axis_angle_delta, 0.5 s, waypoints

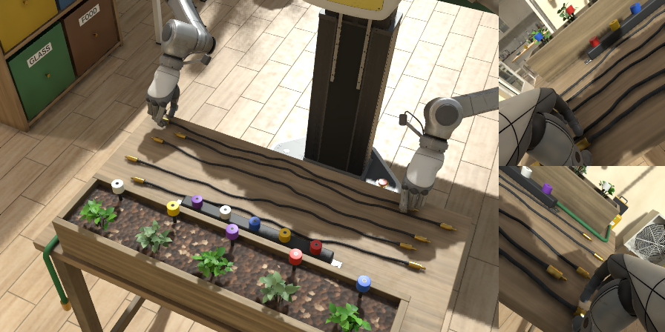R 459 -352 12, 3 -2 -100, 100 0 3, 11, tips 16 31 122, 18 70 124, 7 47 80, -11 43 71. L 463 325 14, 3 2 -100, -100 0 -3, 12, tips 16 -31 122, 18 -71 123, 7 -47 81, -11 -43 72. Base. Camera 1452 369 1097, -62 -29 -72, -43 90 1

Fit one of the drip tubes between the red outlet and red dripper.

right position: 0.1 0.0 -0.8; rotation: 0.08 -1.00 0.03 0.1; gripper: 1.1; thumb: 0.0 0.0 0.0; index: 0.0 0.1 0.0; middle: -0.1 0.0 0.0; ring: 0.0 0.0 0.0
left position: -0.7 0.1 -0.9; gripper: 1.1; thumb: 0.0 0.0 -0.1; index: 0.0 -0.1 0.1; middle: -0.1 0.0 0.0; ring: 0.0 0.0 -0.1
base: 0.0 0.0 0.0
